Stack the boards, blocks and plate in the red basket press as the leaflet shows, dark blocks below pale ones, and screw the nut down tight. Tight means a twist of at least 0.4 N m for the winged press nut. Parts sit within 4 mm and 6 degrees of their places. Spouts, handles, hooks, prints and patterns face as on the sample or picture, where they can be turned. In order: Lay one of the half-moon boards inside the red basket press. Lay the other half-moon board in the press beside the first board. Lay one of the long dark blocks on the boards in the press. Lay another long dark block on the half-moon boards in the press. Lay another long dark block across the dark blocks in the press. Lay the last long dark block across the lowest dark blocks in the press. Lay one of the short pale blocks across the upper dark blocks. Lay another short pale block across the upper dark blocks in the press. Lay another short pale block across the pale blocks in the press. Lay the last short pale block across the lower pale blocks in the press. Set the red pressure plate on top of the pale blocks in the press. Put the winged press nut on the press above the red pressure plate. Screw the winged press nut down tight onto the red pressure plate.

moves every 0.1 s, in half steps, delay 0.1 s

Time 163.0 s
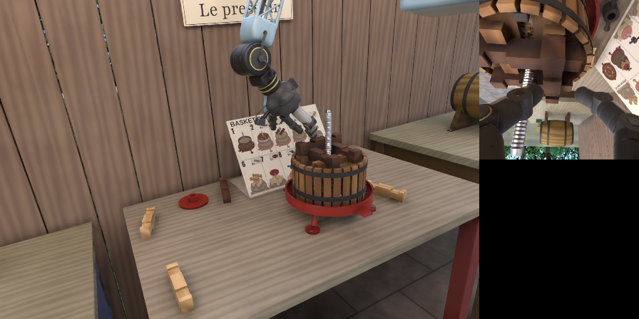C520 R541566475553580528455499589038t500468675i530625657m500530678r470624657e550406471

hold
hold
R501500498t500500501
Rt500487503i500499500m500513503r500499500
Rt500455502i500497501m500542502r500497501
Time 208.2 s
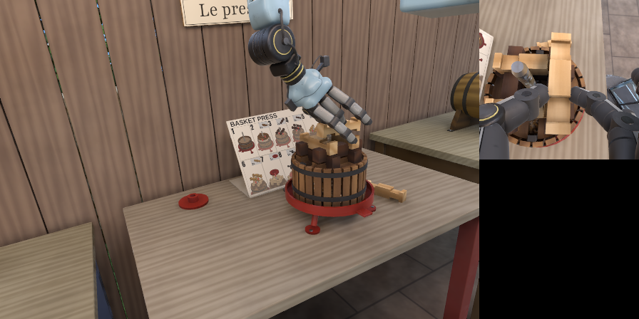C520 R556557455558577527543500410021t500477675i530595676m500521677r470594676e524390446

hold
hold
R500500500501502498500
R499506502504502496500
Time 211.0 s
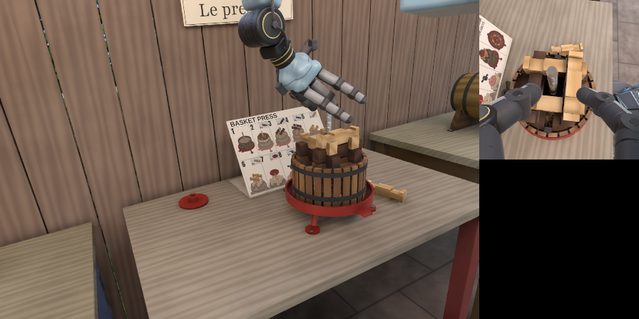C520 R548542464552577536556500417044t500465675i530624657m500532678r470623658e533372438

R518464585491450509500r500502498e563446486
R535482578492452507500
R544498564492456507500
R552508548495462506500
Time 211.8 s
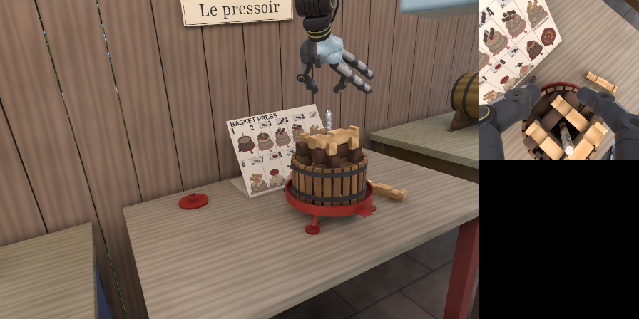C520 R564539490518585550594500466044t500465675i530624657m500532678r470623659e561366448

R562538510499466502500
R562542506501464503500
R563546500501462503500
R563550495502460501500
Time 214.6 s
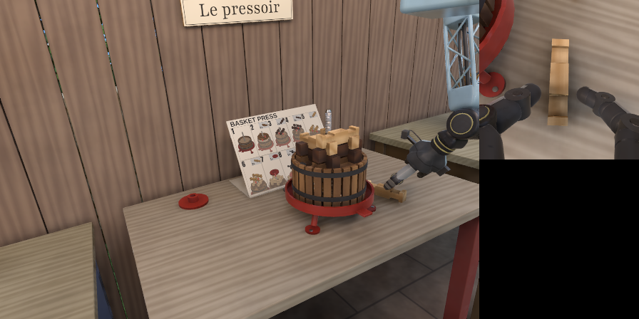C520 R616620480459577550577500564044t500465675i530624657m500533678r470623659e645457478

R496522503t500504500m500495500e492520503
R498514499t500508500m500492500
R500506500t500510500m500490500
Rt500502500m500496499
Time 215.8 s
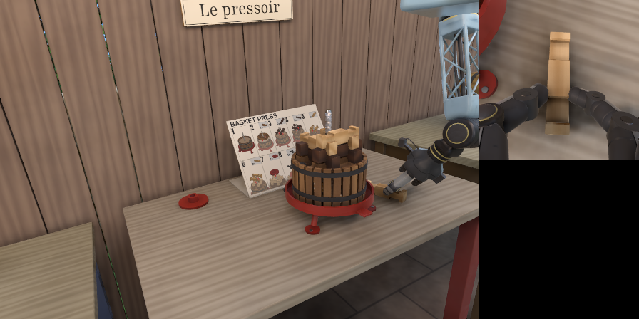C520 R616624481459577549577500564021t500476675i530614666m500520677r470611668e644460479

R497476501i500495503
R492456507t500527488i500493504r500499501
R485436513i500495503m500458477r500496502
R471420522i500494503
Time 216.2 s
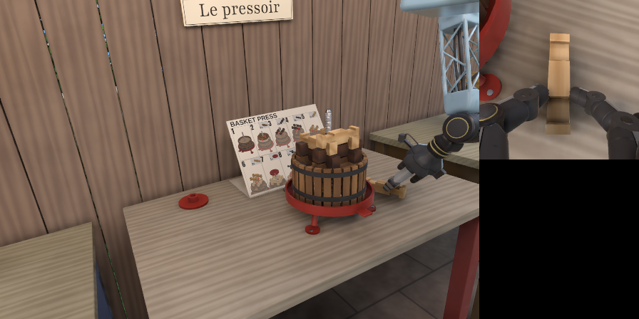C520 R615617482459577549577500564021t500476675i530606671m500520677r470609669e643451480

R459410529500498500500i500494503r500497502
R454408535500488500500r500495503
R450410538502474501500i500495503
R449412540501458503500i500495502r500498501
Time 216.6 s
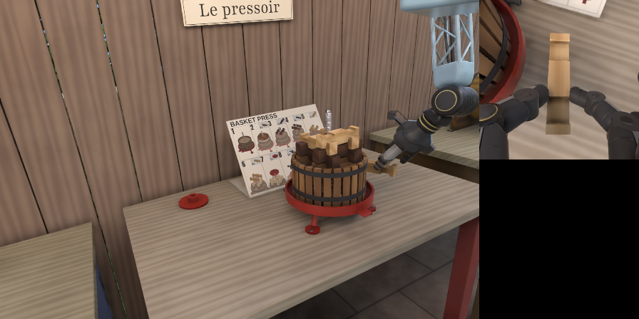C520 R606598488457577547573499568021t500476675i530600674m500520677r470603673e635429480

R448414541499448502500r500499500e454402489
R448414541499446502500e448406488
R445412540499444502500i500499500r500498501
R445412535499444502500r500496502
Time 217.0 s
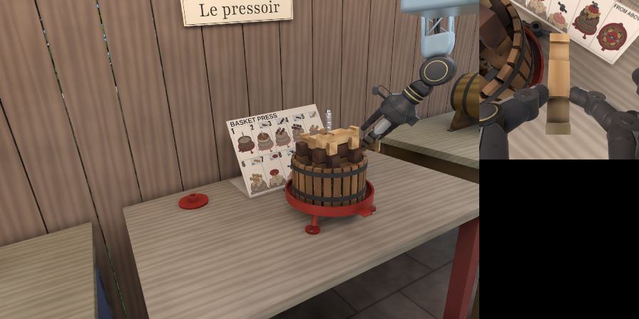C520 R594579496442576528544500590021t500476675i530595676m500520677r470601674e624409478

R441416529500444500500
R433420518500444500500
R425424503499444502500
R419438480499444502500
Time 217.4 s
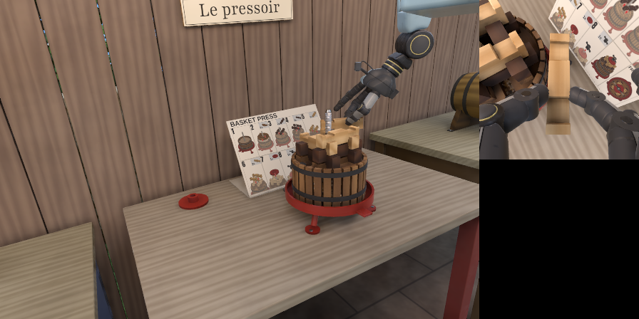C520 R578559500436577500499500600021t500476675i530595676m500520677r470597676e606395475

R419456460500446500500
R424476442500452500500e431482490
R433494436497460501500e445494495
R455508442497472501500e464502500
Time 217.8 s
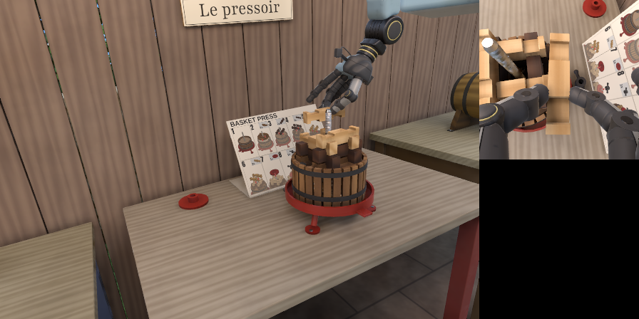C520 R562553488440577478464500593021t500476675i530595676m500520677r470597676e591390472

R473516455500482500500
R490516471
R499514484
R501508494
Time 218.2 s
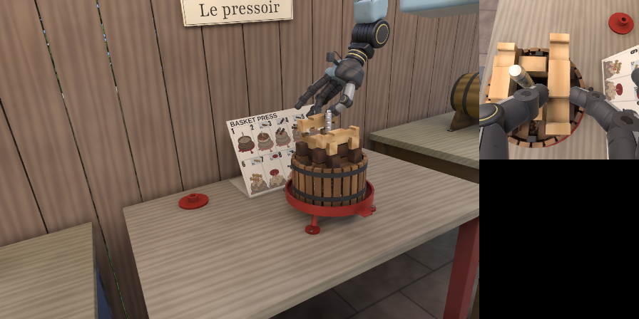C520 R559557481442577473457499590021t500476675i530595676m500520677r470597676e588392473

hold
hold
hold
R505504498500502504500
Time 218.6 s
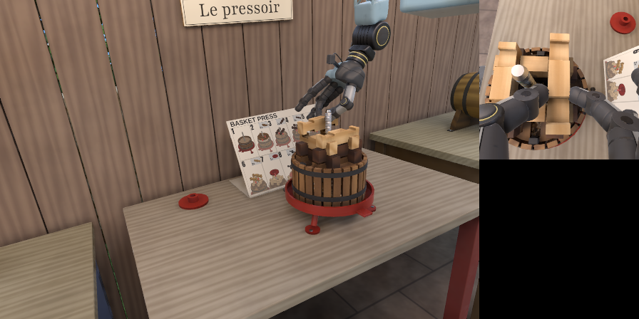C520 R559557481442577473457499590021t500476675i530595676m500520677r470597676e588392474

R508512497500504509500
R508516497
R503516499
R498516499
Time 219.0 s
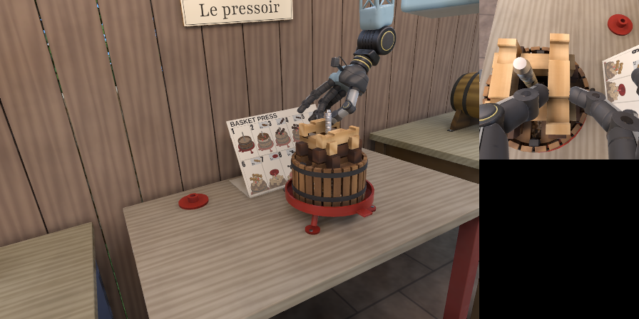C520 R560560481439575474459498591021t500476675i530595676m500520677r470597676e592396476

R499518497
R503516499
R500512500t500521492m500467484r500499500
R498506499t500507498m500488496
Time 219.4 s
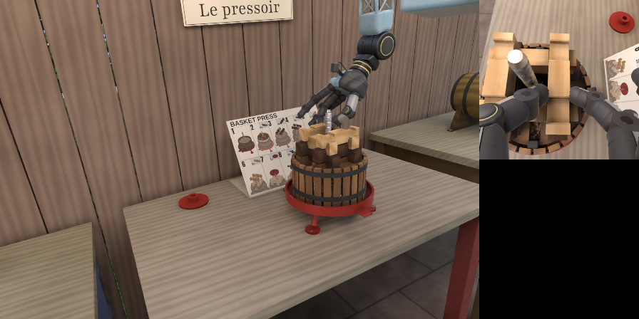C520 R560564480439575474459498591021t500476675i530595676m500520677r470597676e592399477

Rt500499500m500500501r500501500
R501498498m500501500r500501500
R500496500t500499500
Rm500500499
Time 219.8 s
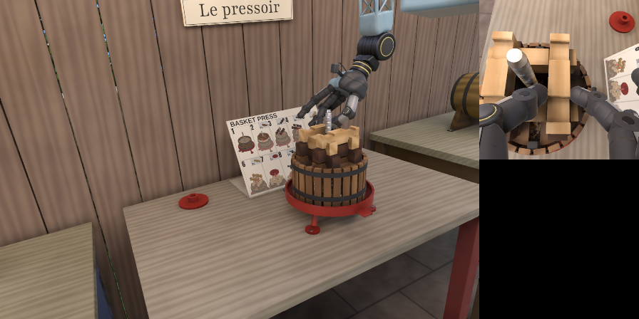C520 R560563480439575474459498591026t500474675i530595676m500523678r470598676e592399477

Rt500498499m500501499
Rt500495500i500510495m500505500r500509495
Rt500493500i500517491m500507500r500515491
R500496500t500496501i500517490m500505501r500520487
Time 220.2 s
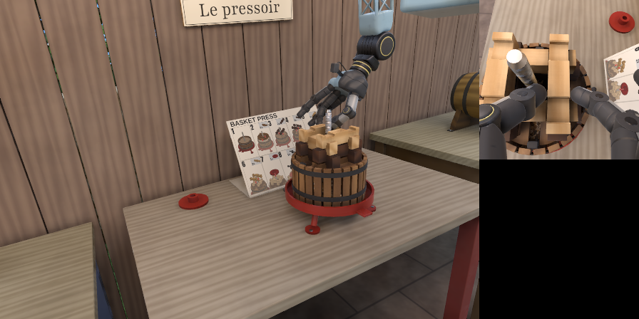C520 R560563480439575474459498591034t500470675i530604672m500527677r470605671e592398477

R501486503i500515490
R501472507t500497501i500513491m500503501r500512491e504478488
R488454521500502500500t500493500i500510493m500506500r500507494
R470440534t500491500i500506495m500508500
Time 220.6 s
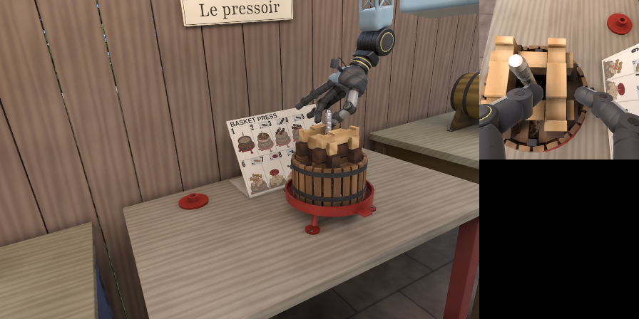C520 R559557483439575475459498591042t500466676i530622659m500532678r470622659e592394475

R441442538500506500500t500493500r500503497
R416452530499512502500i500502498m500504500r500504496e465462476
R401468516499518502500i500503497e468470480
R397478505502520501500e468474480
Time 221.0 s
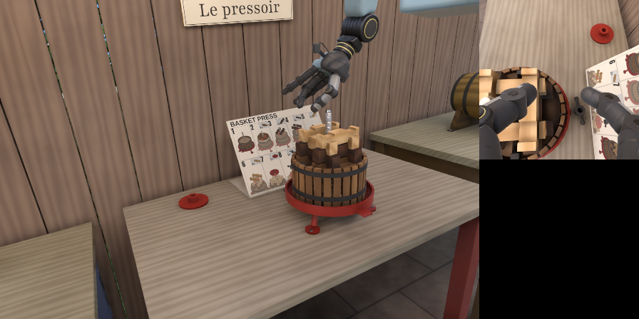C520 R543547489436574479467498594055t500460676i530622659m500538678r470622660e583385469

R394488492502522501500r500504496e469480482
R392492484502524501500e470484485
R393498481500524500500i500504496e470490489
R394502479500524500500r500505496e466498492
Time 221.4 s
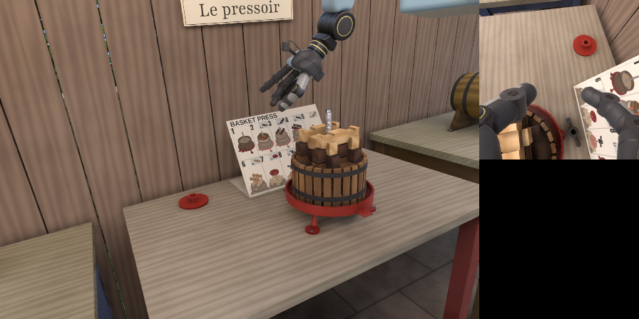C520 R520545487434574490483498599056t500459676i530622659m500538678r470622660e576382466

R394508479502524501500e458506495
R393512476502524501500r500502498
R395518477502524501500
R396524480501526498500
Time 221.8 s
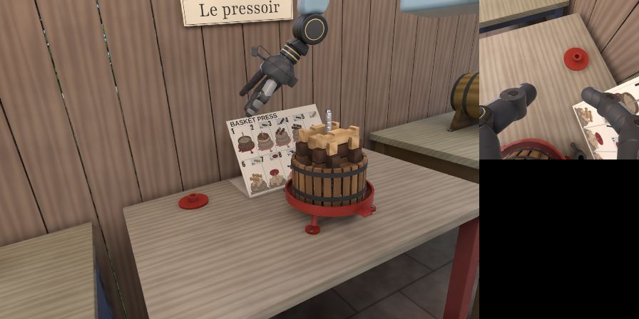C520 R497547483433574502501498600056t500459676i530622659m500539678r470625657e565384465

R398532485501526498500
R398538490503524499500
R403550497503524499500
R409560504503524499500e381556470
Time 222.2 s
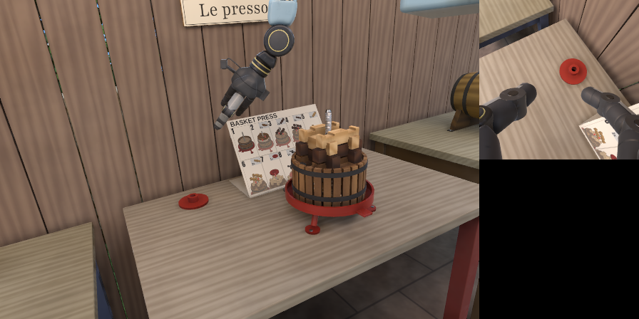C520 R475555480435575514518498598056t500459676i530622659m500539678r470625657e544391461

R420572512503526499500
R429580521504526497500
R443588530502524496500
R453592537501524498500
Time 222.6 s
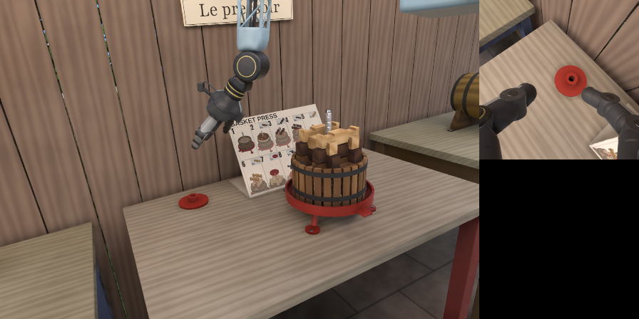C520 R459572484439576525535498593056t500459676i530622659m500539678r470625657e524407457

R463596540501526498500e428594482
R469598540504524497500
R473598540504520497500
R478598540501518498500
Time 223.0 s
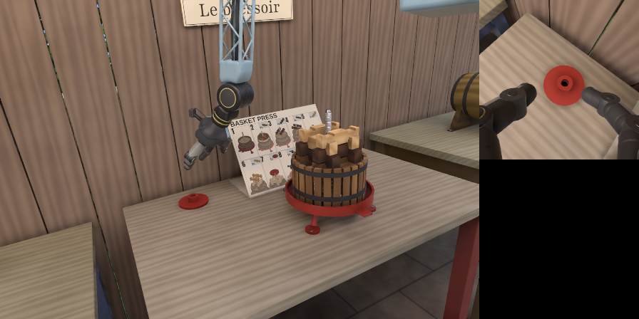C520 R452592493445576534550497586056t500459676i530622659m500539678r470625657e512427455

R481592538501514498500
R483582530503508499500e476586490
R488560519e482568491
R494538513
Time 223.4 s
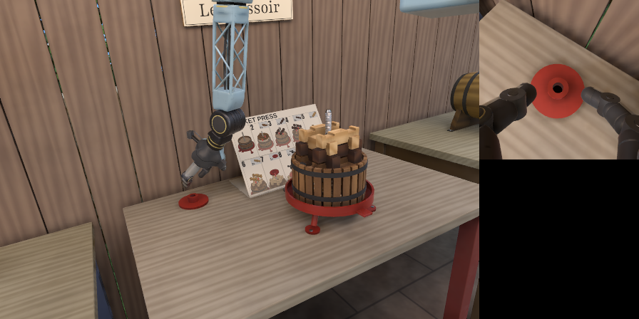C520 R448610499448577538556497583056t500459676i530622659m500539678r470625657e508445454

R498518508
hold
hold
hold
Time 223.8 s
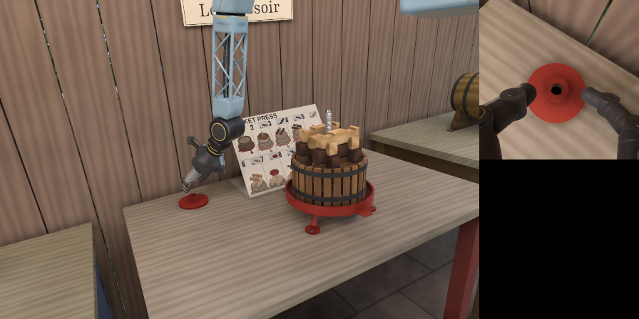C520 R447612500448577538556497583056t500459676i530622659m500539678r470625657e507448454

hold
hold
R493516505
R487534509
R487544509
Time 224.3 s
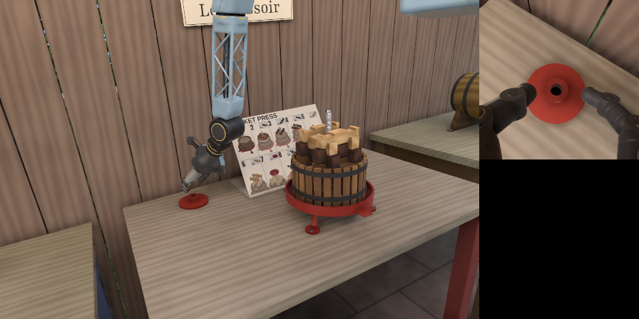C520 R446615501448577538556497583056t500459676i530622659m500539678r470625657e507452454

R490542506
R494536504500502500500
R494528504t500501500i500503498m500498500
R497522501t500505500m500495500
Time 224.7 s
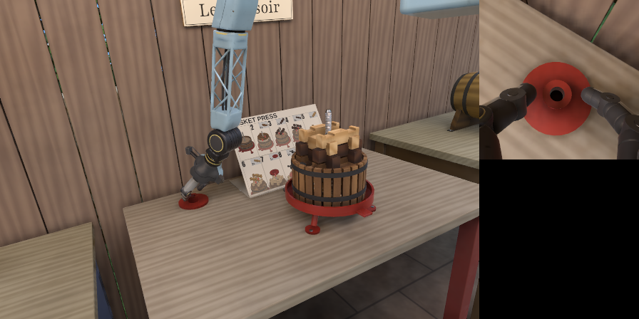C520 R444623502449577538557497582055t500459676i530623659m500538678r470625657e507460454

R497514501t500508500m500491500
Rt500511500m500489500
Rt500503500i500500501m500495499r500499501
Rt500513497i500495504m500481494r500495504
